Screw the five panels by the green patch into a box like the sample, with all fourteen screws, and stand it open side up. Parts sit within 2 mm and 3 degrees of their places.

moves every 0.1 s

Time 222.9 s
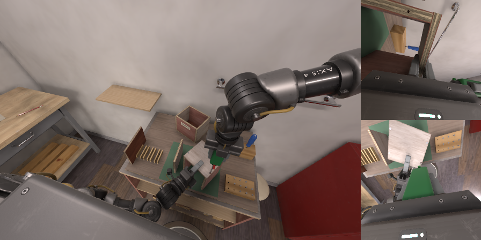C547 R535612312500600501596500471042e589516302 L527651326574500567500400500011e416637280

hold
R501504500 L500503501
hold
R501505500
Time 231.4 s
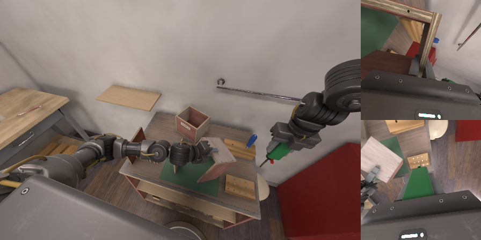C547 R589607314500600500596500471042e630514274 L545641336581550531546413519011e422613323

L519500507494506517500
L518503506495504518500
R500499499 L516505505494503518500
L513508504494500518500
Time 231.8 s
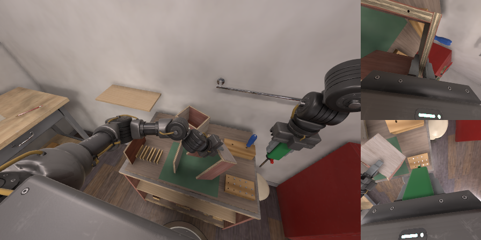C547 R589607314500600500596500471042e629514274 L551643338567571521568430523011e439599336

L510510504494498518500
L507512503494495518500
L504513504493493518500
L501515503493492517500
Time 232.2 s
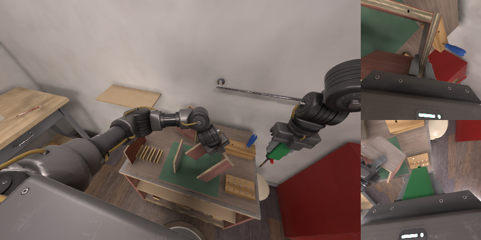C547 R589607314500600500596500471042e630514274 L554649340545587518581452534011e459591338

L499516503493491517500e543477498
L496517503493490516500e540474498
L494516505493489515500e537473497
L491518504492488514500e534477494
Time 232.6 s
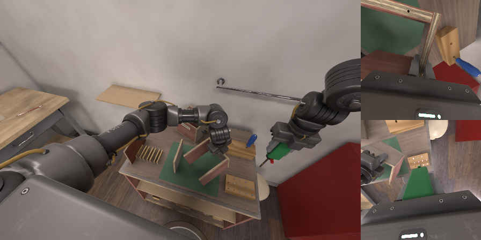C547 R589606314500600500596500471042e630514274 L553656342523597512582474550011e475581337

L490518504492488514500e533480491
L489520505492488513500e533487487
L489520505492489512500e531496483
L491515503494491509500e524499485
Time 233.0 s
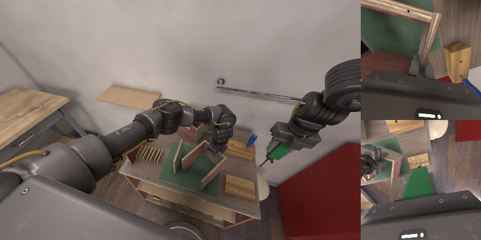C547 R589606314500600500596500471042e630514274 L549665344505600503575494565011e488577332

L493509501496494506500e517500489
L496503500e510501494
L497500499
L498499498499500501500
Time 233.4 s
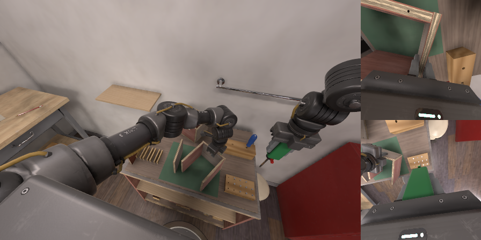C547 R589606314500600500596500471042e630514274 L548667345502600502573497568011e491577330

hold
hold
hold
hold
hold
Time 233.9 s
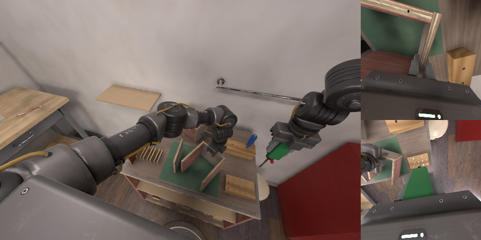C547 R589606314500600500596501471042e630514274 L547667345502600501573498568011e491577329

R499498498
hold
R499498498
hold
hold
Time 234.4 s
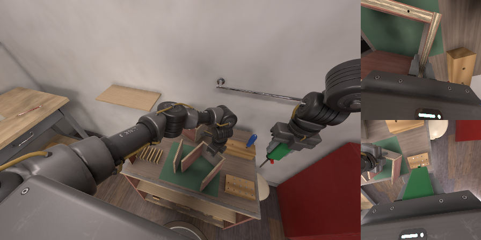C547 R589606314500600500596500471042e630514274 L547667345502600501573498568011e491577329

hold
L499499500
L499500500499500502500
L499502500
L499503500499500502500
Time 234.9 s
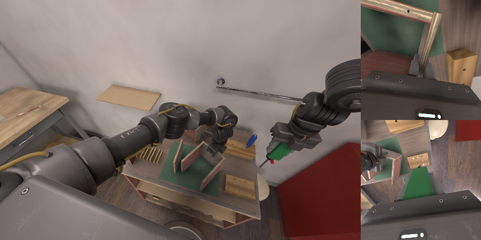C547 R589606314500600500596500471042e630514274 L548668345501600500573499568011e493578328

L499504500499500502500
L499504500499500502523
L499503499
hold
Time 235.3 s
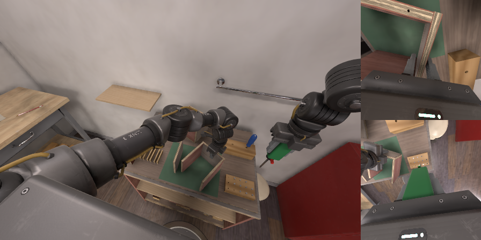C547 R589606314500600500596500471042e630514274 L547670345499600500573501568033e496578326

hold
hold
hold
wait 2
L500497500
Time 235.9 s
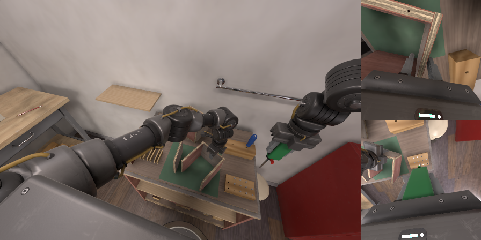C547 R589606314500600500596500471042e630514274 L547670345499600499573501568034e496578326

L500492500
L500482500
L499472500
L494464498500498498500e480478522
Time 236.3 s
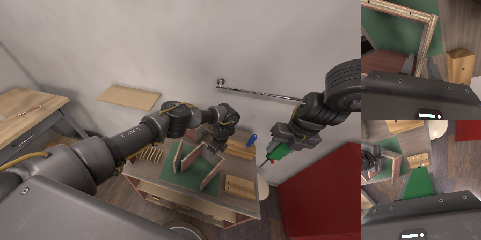C547 R589606314500600500596501471042e630514274 L547664345499600500573501568034e494575329

L487463496501496496500e466477529
L475471492501493492500e447484535
L466478490502491489500e435490534
L459484488502488487500e427488531
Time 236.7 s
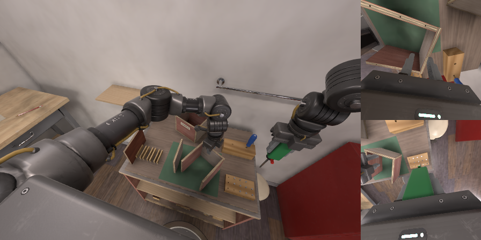C547 R589606314499600500596501471042e630514274 L539651343509600503567492574034e475568342

L458488487503487485500e427493523
L458493486503487485500
L459495487503487485500
L461497489502487485500
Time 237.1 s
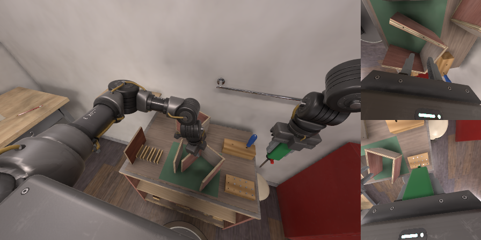C547 R589606314500600500596501471042e630514274 L523648338528595511549476584034e447568348

L462498490502487485500e433522494
L463500491503487485500e434526487
L464501491503487485500
L464501492504487485500
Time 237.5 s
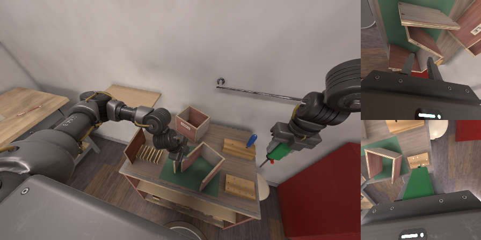C547 R589606314500600500596501471042e630514274 L508647334544587521526465590034e420578344

L464503492503487485500
L465504492503487485500
L466505493503487485500
L465506495504487485500
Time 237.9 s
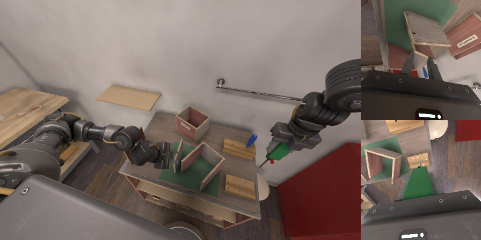C547 R589606314500600500596501471042e630514274 L494649331556576534501458591034e390590325

L464506497505486485500
L464507498505486485500
L465508498505486484500
R499498500 L466509500505487484500
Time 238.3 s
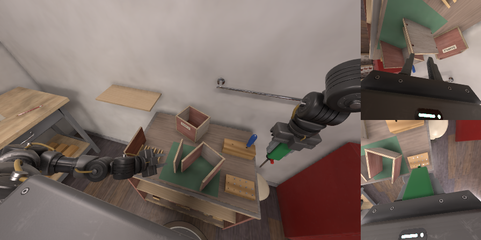C547 R589606314500600500596500471042e630514274 L479651330562562549475457587034e371597299

R497496502 L466509500505487485500
R487490507 L466510501505486485500
R478484511 L465510500505486485500
R471481513 L465511500505486484500e495505478
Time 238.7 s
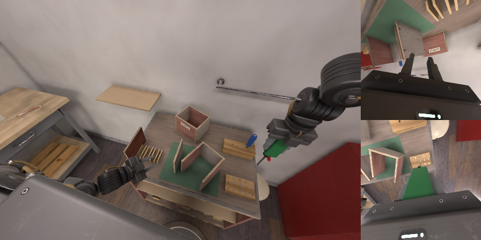C547 R584603316500600500596501471042e626512277 L465655330562545564451460577034e364598285

R472484513 L465511501505487485500e498507481
R481490509 L466512502504487485500
R491495505 L466512502504486485500
L466512503504486485500
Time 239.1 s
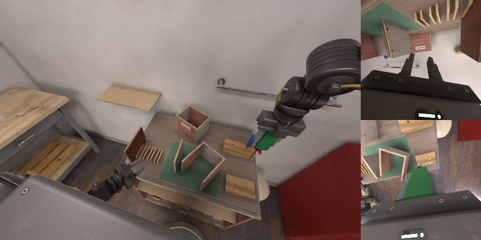C547 R576599320500600500596500471042e620509281 L451660330557528577430468564034e364601277

L466512503504486485500
L465512505504486485500
L465512506504486485500
L465513507504487485500
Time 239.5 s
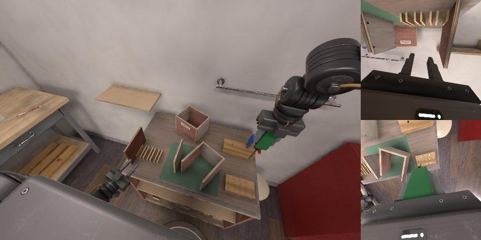C547 R576599320500600500596501471042e620509281 L436665333546513588414482547034e367608269

L465514508503487485500e515521471
L469512507503488487500e515520469
L474510505502489490500e514517472
L483507504501493493500e511512482
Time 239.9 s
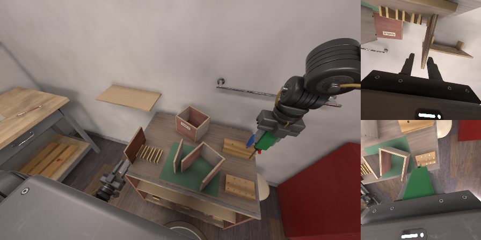C547 R576599320500600500596500471042e620509281 L424669335532501595405497532034e373616258

L491504503500496496500e506506489
L496501502e503502495
hold
hold
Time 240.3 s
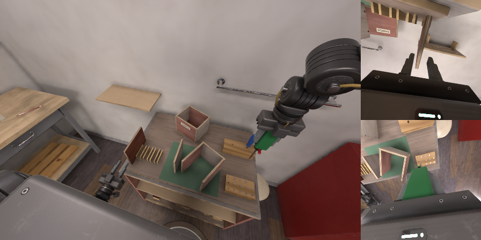C547 R576599320500600500596500471042e620509281 L421671336529500596404500529034e374617255

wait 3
L500500500
R500499500
hold
hold
R499506496 L501500503
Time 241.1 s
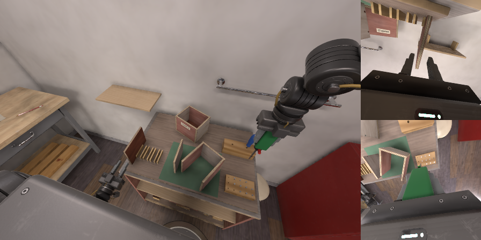C547 R576599320500600500596500471042e620509281 L421671336529500596404500529034e374617255

R498515492 L502500507
R496530487 L505501515
R496543485e504526510 L507501522
R496553485e502533513 L509501530
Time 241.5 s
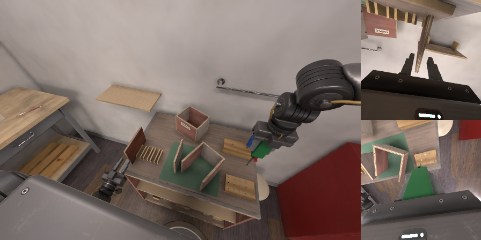C547 R575610316500600501596500471042e621516284 L423671342529500596404500529034e376619258

R497556487e501538514 L510500534
R497557490e500542514 L509500531
R498557493e500543512 L507500523500500500466
R499553495e498541510 L504500514
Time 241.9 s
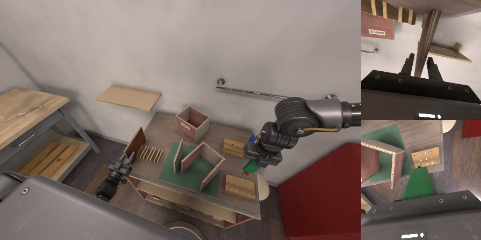C547 R574634312500600500596500471042e621533290 L427671354529500596404500529034e379621264

R499546496e496536508 L502500507
R499531497 L501499502
R500517498
R500505500
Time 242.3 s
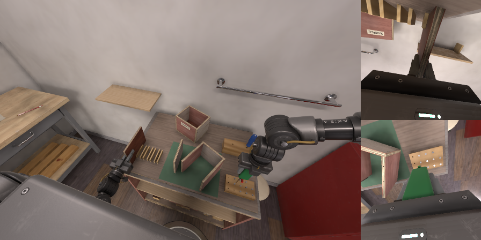C547 R573648311500600500596500471042e620544292 L427671356529500596404500529011e379621266

hold
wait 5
L500499499
hold
hold
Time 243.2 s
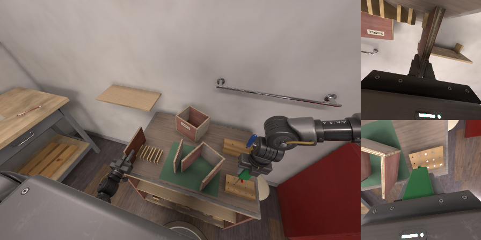C547 R574649311500600500596500471042e620544292 L427671355529500596404500529011e379621266

hold
L500497500
L500492500
L500482500
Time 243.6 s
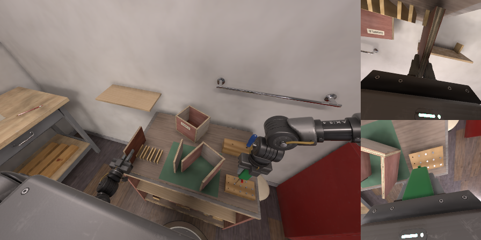C547 R574649311500600500596500471042e620544292 L428669355529501596404500529011e378620266

L499475499
L499474499
L500479499
L500488500
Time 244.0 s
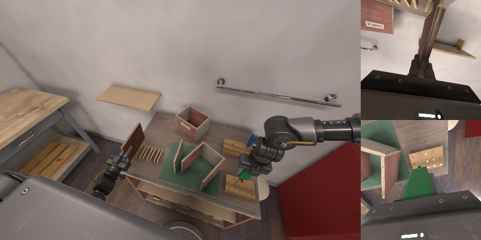C547 R574649311500600500596500471042e620544292 L427660355529501596404500529011e373615267

hold
L500498500
hold
hold
R500500500 L506496498503500502500
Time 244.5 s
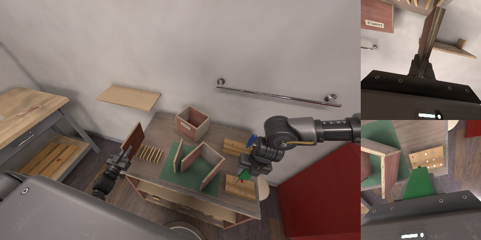C547 R574649311500600500596500471042e620544292 L427659355529501596404500529011e372614267

R500502500 L513493495504501505500
R500506501 L525488491506503509500
R500508501 L534483488508504513500
R500508501 L540481486511505515500e507506504
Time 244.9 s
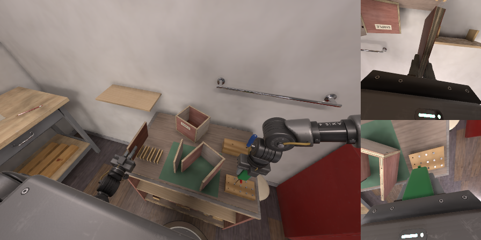C547 R573651311499600500596501471042e620546292 L438654352533496594407483532011e374616266

R500506501 L540482486511505516500
L539484487511505516500
L539486487511505516500
R501502500 L539487488511506516500
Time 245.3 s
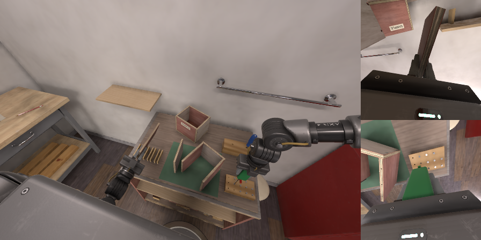C547 R573652312500600500596500471042e620547293 L454648346541491591416458534011e378619268

R501498500 L539488487511506517500
R501488499 L538490487511505517500
R500475499 L537491487511505516500
R500459500 L537492486511505516500e512507509
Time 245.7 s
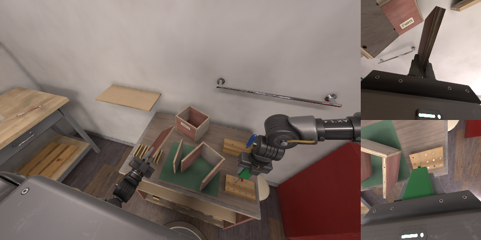C547 R573646311499600500596501471042e620544292 L469645341550489586431435532011e381622269

R500450501 L536494486510505516500
R500442504 L537496486511505517500
R501440505e500453488 L538497486511506517500
R503440508e499453486 L539499486510506517500
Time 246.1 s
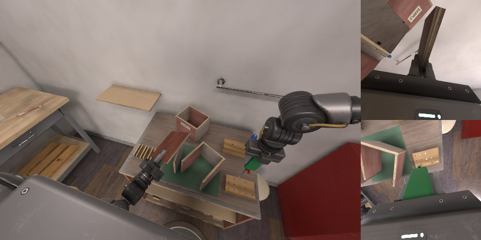C547 R574623313500600501596500471042e621527288 L485643336559490580451416525011e387626273

R504440511e498457485 L540500486510505516500
R504444515e497463486 L541503485511505516500
R504452516e495469489 L541505485511505516500
R504466514e494478493 L542507485511505517500
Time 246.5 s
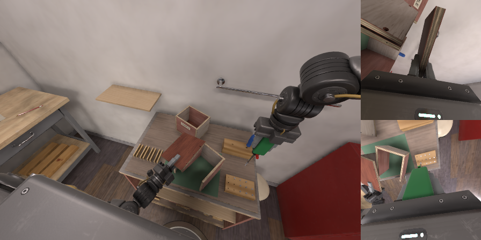C547 R576602319500600500596501471042e620512283 L501645330566493575474405515011e395630275

R503479510 L544510484510505516500
R501490505 L546514483510505516500
L544515484509505514500
R500499500 L536513487507504511500
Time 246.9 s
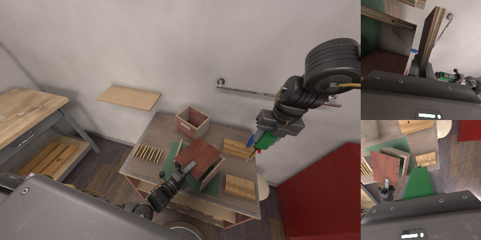C547 R576599321500600500596500471042e619508281 L519651324572499569495400503011e408636275

L524510491505502507500
L511505495503501503500
hold
hold
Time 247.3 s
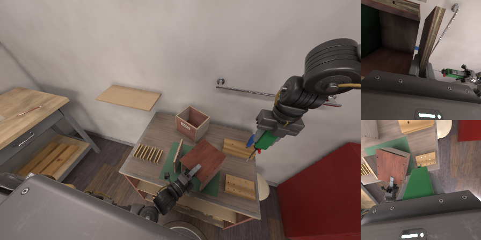C547 R576599321500600500596500471042e619508282 L524653322573500568500400500011e413638275

L499499500500500500500
hold
hold
hold
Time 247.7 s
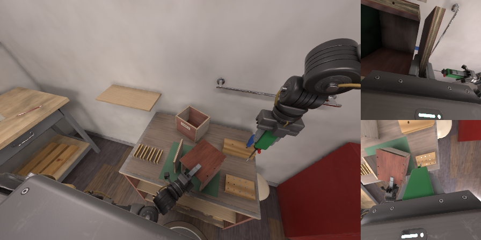C547 R576599321500600500596500471042e619508282 L524653322573500568500400500011e413638275

L500500500
L500501500
L501504500501500499500
L501506500
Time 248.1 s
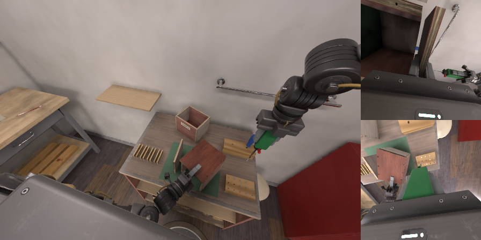C547 R576599321500600500596500471042e619508282 L524654322573500568500400500011e414638275

L500508500
L500508500
L500506500
L500504500
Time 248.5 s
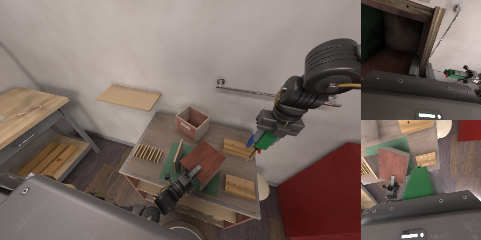C547 R576599321500600500596500471042e619508282 L524657322573499568500400500011e415638274

hold
hold
hold
R493500504
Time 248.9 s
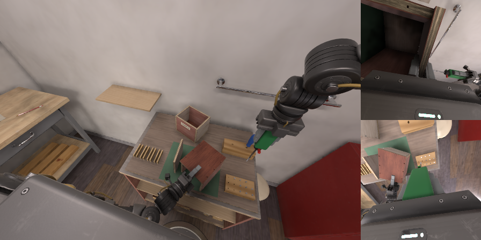C547 R576599321500600500596500471042e619509282 L525657322573500568500400500011e415638274

R485502510
R472504519
R462506526
R454508531
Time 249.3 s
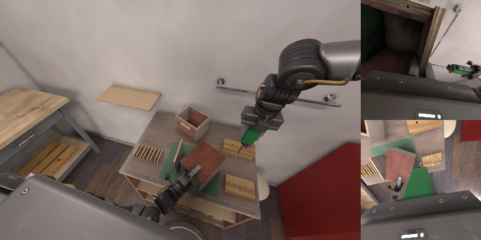C547 R564601329500600500596500471042e610510290 L524657322573500568500400500011e415638274

R452509532
R451510532501500500500e449509527
R452510532e447510524
R453512532e446513521
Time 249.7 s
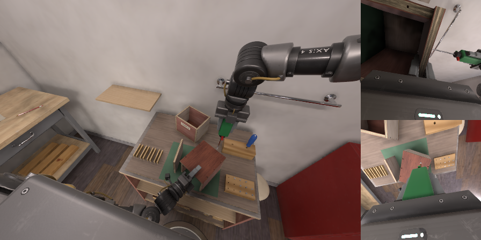C547 R545606342500600500596500471042e590515301 L525657322573500568500400500011e415638274

R454513532e445516518
R459513528
R466511523
R478508515
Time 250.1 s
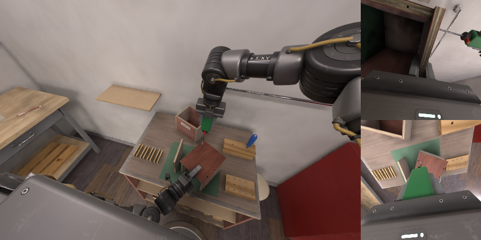C547 R529611353500600500596500471042e569521307 L525657322573500568500400500011e415638274

R489504508
R497500503
hold
hold
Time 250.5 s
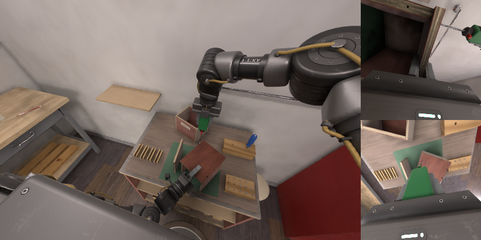C547 R527612354500600501596500471042e565523308 L525657322573500568500400500011e415638274

hold
hold
R501501500
R501503500
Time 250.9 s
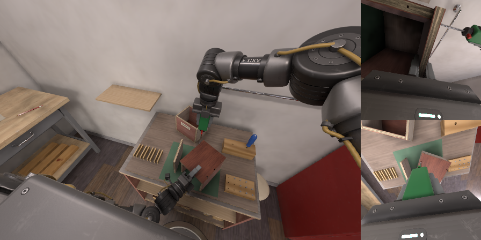C547 R527612354500600501596500471042e565523308 L525657322573500568500400500011e415638274

R502507500
R501509500
R501510499
R501510500
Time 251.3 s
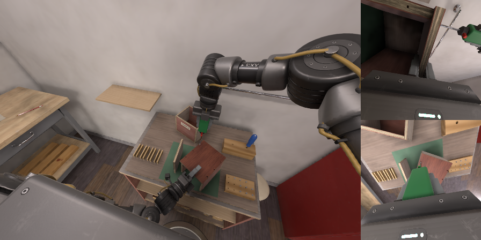C547 R528616354500600501596500471042e565526308 L525657322573500568500400500011e415638274

R501508500
R500506500
hold
R499502500
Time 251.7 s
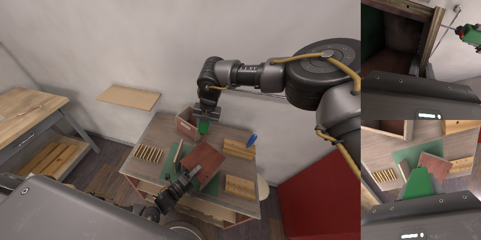C547 R528618354500600501596500471042e565527309 L525657323573499568500400500011e415638275

R500502500
hold
R500503500
hold
